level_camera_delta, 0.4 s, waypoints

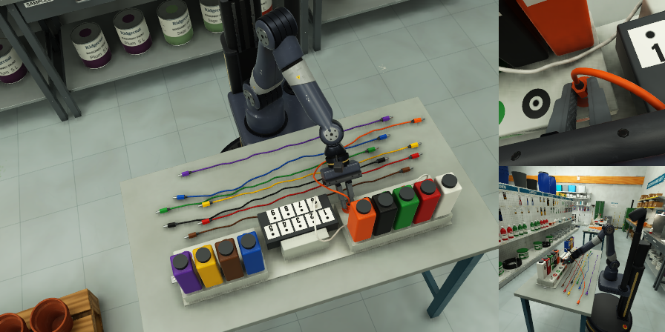R 166 1368 739, 19 70 -69, -96 -2 -28, 15. Base. Camera 1443, -8 83 54, 100 10 0

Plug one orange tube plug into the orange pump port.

R500500500501500501510 B500500500
